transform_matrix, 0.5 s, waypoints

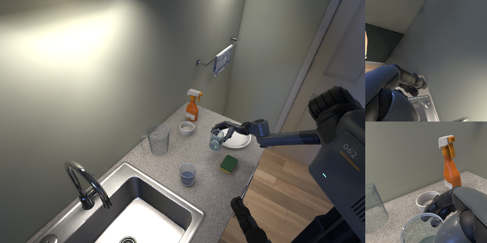R 234 -555 128, 78 13 -61, 18 -98 1, 61, tips 16 7 124, 27 83 125, 6 86 124, -16 82 121. L 524 78 619, 33 -88 -35, -82 -45 36, 96, tips 17 13 122, 29 -106 124, 6 -107 125, -18 -107 121. Camera 583 168 910, -16 -73 -66, -98 19 3
right matrix: 0.603 0.175 0.778 0.234 0.115 -0.984 0.132 -0.555 0.789 0.010 -0.614 0.128; gripper: 0.061; thumb: 0.016 0.007 0.124; index: 0.027 0.083 0.125; middle: 0.006 0.086 0.124; ring: -0.016 0.082 0.121
left matrix: 0.470 -0.819 0.330 0.524 -0.164 -0.448 -0.879 0.078 0.867 0.359 -0.346 0.619; gripper: 0.096; thumb: 0.017 0.013 0.122; index: 0.029 -0.106 0.124; middle: 0.006 -0.107 0.125; ring: -0.018 -0.107 0.121

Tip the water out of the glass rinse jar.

right matrix: 0.602 0.175 0.779 0.285 0.116 -0.984 0.132 -0.511 0.790 0.010 -0.613 0.185; gripper: 0.046; thumb: 0.020 0.045 0.117; index: 0.025 0.062 0.122; middle: 0.006 0.073 0.123; ring: -0.016 0.076 0.120
left matrix: 0.470 -0.819 0.330 0.524 -0.164 -0.448 -0.879 0.078 0.867 0.359 -0.345 0.619
